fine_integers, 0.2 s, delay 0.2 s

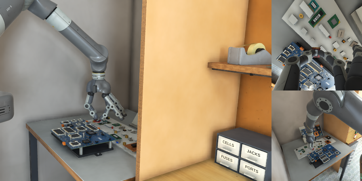R 613 -110 80, 1 -1 -100, 25 -97 1, 7, tips 0 -15 176, 30 116 164, 0 14 179, -30 117 164. Base. Camera -464 -777 437, 90 40 -18, 41 -91 4
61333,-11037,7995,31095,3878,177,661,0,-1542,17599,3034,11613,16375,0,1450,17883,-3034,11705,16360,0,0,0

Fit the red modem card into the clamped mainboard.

51367,-9753,9300,27837,14423,3,0,0,-1199,17453,3034,11109,16716,0,861,17681,-3034,11116,16701,2,0,6
